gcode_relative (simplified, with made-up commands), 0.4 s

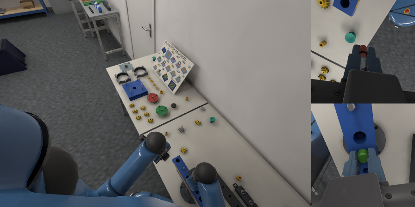R 276 -111 118, 1 0 -100, 73 -68 0, 19. L 328 70 202, 14 -8 -99, -89 43 -16, 13. Base. Camera 102 24 908, 59 20 -78, 32 -95 0

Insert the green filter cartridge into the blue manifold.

T1 G91 G1 X0.0 Y-0.1 Z-6.6 A0.0 B0.0 C0.0 S33.4
T2 G91 G1 X0.0 Y0.0 Z0.0 A0.0 B0.0 C0.0 S6.1
